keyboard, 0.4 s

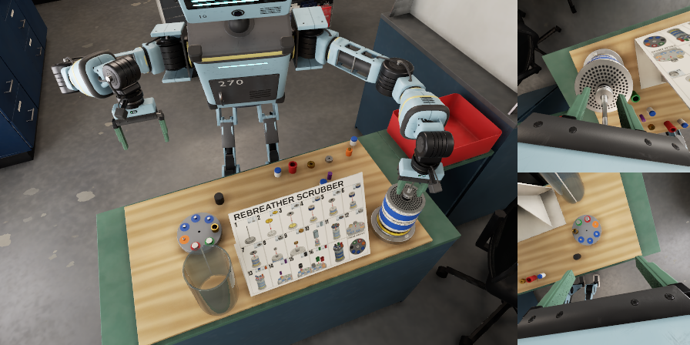R -370 709 701, 5 97 -25, -97 0 -23, 110. L 420 865 603, -1 100 1, -98 -1 19, 48. Base. Camera 1084, -4 78 62, 100 5 0

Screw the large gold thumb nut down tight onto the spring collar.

L> a6 r33 w28
